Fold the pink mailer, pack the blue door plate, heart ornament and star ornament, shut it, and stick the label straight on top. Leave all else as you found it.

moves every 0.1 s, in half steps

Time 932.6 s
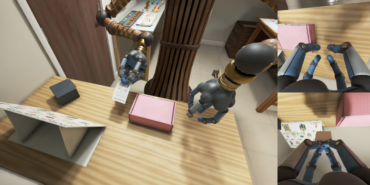C547 R487610371463541417553435445002t500489677i511500678m500511678r489500678e439576502 L564616330480598506587515547039t500530679i529500679m500471679r470500679e666544383

R600498454498488501500e540524419
R600500454500488500500e545524421
R599500452500488500500i487500492e548520422
R599500452499488498500t500508495i485501490m500483489r516500489e550518423
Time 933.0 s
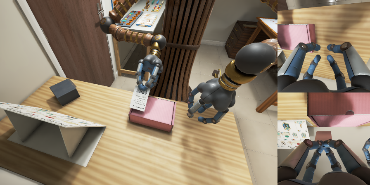C547 R509610360470540414558436450002t500489677i511500678m500511678r489500678e449582485 L564615329480598506587515547039t500530679i529500679m500471679r470500679e666544383

R592500456499490498500t500509494i483501489m500481488r519499488e550514430
R557500475500492500500t500511493i481500487m500479486r520499486
R520496494498496501500r520500487
R499496503t500511494i481501488
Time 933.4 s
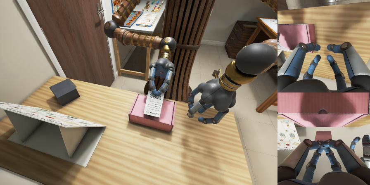C547 R522610353474540412560436452001t500490677i510500677m500510678r490500677e456584476 L564616329480598506587515547039t500530679i529500679m500471679r470500679e666544383

Rt500506497i487501493m500486492r514500492
hold
Rm500486491
R500500500m500485491
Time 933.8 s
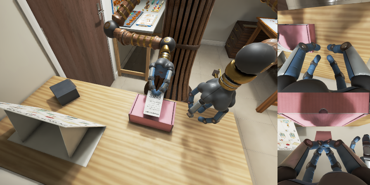C547 R522610353474540412560435453002t500489677i511500678m500511678r489500678e455584476 L564615330480598506587515548039t500530679i529500679m500471679r470500679e666544383

hold
hold
R499498503
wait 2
R500516500 L460496500498498496500
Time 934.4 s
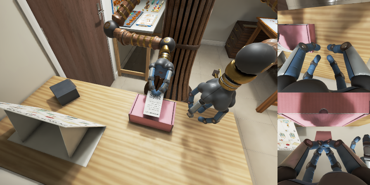C547 R522610353474540412560435453002t500489677i511500678m500511678r489500678e455583476 L564615330480598506587515547039t500530679i529500679m500471679r470500679e666544383

R499532498500502500500 L420494498497498490500e404478479
R499534503 L402496501495500487500e382470479
R502528508 L406494501495500487500e385474489
R504520512 L411496507496500488500e386480497
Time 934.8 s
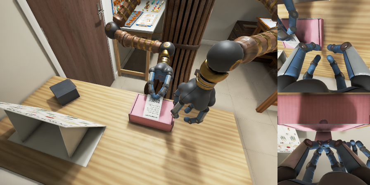C547 R522616353473540412559435452002t500489677i511500678m500511678r489500678e457586477 L548615329487599504587510548039t500530679i529500679m500471679r470500679e644539380

R505516515 L416496511495500491500e391482502
R505516515 L423498521495500491500
R505516513 L427500528495500491500
R504516512 L431502533496500493500
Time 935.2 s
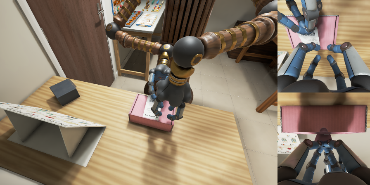C547 R522621356474540412559435453002t500489677i511500678m500511678r489500678e458588480 L528615332495600502588503548039t500530679i529500679m500471679r470500679e623535381

R505516511 L437506534496500493500
R505516511 L455512530497500495500
R505514509 L472518525498500496500e457502513
R504508507 L491528518497500499500e481506507
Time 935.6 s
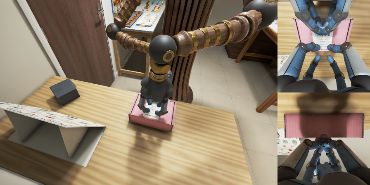C547 R523625358474540412559435453002t500489677i511500678m500511678r489500678e458589481 L518618339500600501588499548039t500530679i529500679m500471679r470500679e611535384

R504502503 L501536511
L505538506
L505532504
L503524505
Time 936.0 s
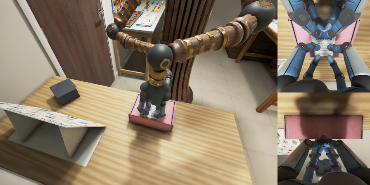C547 R523625358474540412559435452002t500489677i511500678m500511678r489500678e458589481 L518626340500600500588500548039t500530679i529500679m500471679r470500679e611539385

L502518504
Rt500508495i484502490m500483489r517499489 L502516504
Rt500510494i482501488m500481488r519500488 L504518503
Rt500512493i480501486m500480486r521500486
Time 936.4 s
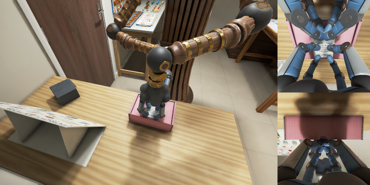C547 R523626358474541412559435452002t500489677i511499678m500510678r489500678e458589481 L518627340500600500588500548038t500528678i529500678m500471679r470500679e610540386

L503516501
Rm500480487 Lt500502502i502500501
hold
Lt500503502
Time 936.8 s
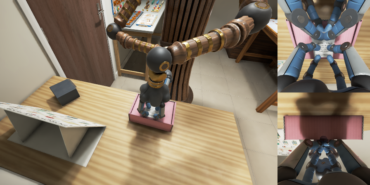C547 R523626358474541413559435452002t500489677i511499678m500510678r489500678e458589481 L517627340501600501588499548038t500528678i529500678m500471679r470500679e609540386

hold
Rt500509495i484502491m500485491r516500491 Lm500499501r500500501
Rt500503498i495501497m500495497r505500497 Li503500502
R502494504t500499500i501500500m500501500r499500500
Rt500499500i501500500m500501500 Lt500504503i503500502m500498501
